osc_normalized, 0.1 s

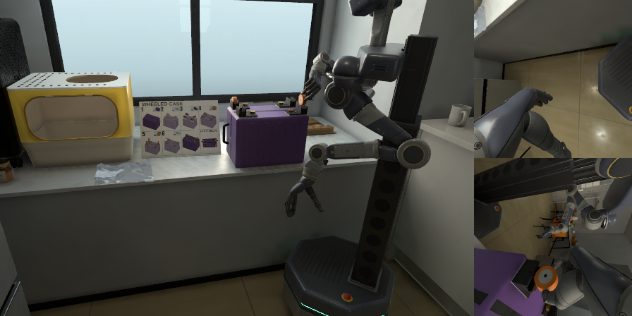R 339 -172 1018, 49 48 -72, -69 72 1, 28, tips 14 17 124, 16 73 126, 6 45 62, -10 43 56, -22 42 51. L 127 305 703, -44 26 -86, -90 -4 44, 96, tips 15 12 123, 21 -106 124, 4 -106 125, -13 -107 122, -28 -104 102. Base. Camera -150 1357 1392, 44 -80 -41, -87 -50 3

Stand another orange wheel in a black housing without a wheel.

[0.000, -0.002, -0.012, 0.000, 0.000, 0.000, 0.74, 0.000, 0.000, 0.000, 0.000, 0.000, 0.000, 0.000, 0.000, 0.000, 0.000, 0.000, 0.000, 0.000, 0.000, 0.000, 0.000, 0.000, 0.000, 0.000, 0.000, 0.000, -1.00, 0.000, 0.000, 0.000, 0.000, 0.000, 0.000, 0.000, 0.000, 0.000, 0.000, 0.000, 0.000, 0.000, 0.000, 0.000, 0.000, 0.000, 0.000]
